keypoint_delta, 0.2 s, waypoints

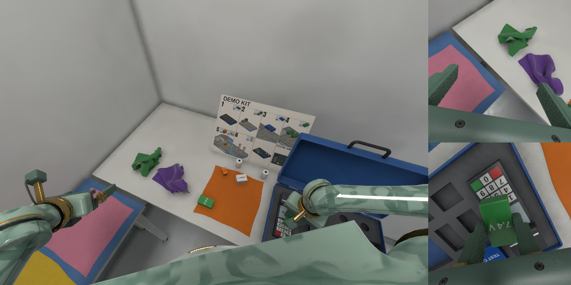R 285 641 163, 0 100 1, -74 -1 67, 36. L -358 471 190, -13 74 65, 98 1 19, 110. Base. Head -12 52. Camera 749, 0 78 62, 100 0 0

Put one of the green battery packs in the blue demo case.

R529500490503500509501500491 L501500499498499502498498501 B500500499 E502500
